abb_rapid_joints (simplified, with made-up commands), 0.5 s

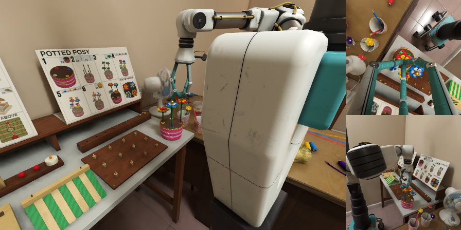R joints 131 62 -116 133 108 -85 -40, 442 -248 215, 0 0 -100, -28 96 0, 0, tips 0 -6 199, 5 3 198, -6 3 199. Torso joints 329. Base. Camera -33 245 459, 65 -61 -45, -66 -75 4
MoveAbsJ [131.5,62.3,-115.5,133.0,108.4,-85.2,-40.4], v10, fine, tool0;
g_MoveTo 0.0;
Set_thumb [0.0,-6.5,199.0];
Set_index [5.3,3.0,198.4];
Set_middle [-5.5,3.1,198.8];
Set_torso [329.1];
Set_base [0.0,0.0,0.0];

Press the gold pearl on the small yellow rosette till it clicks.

MoveAbsJ [130.4,62.9,-116.1,133.3,106.9,-84.6,-40.6], v20, fine, tool0;
Set_thumb [0.0,-4.4,198.4];
Set_index [-2.5,-1.7,197.0];
Set_middle [-3.2,1.7,198.0];
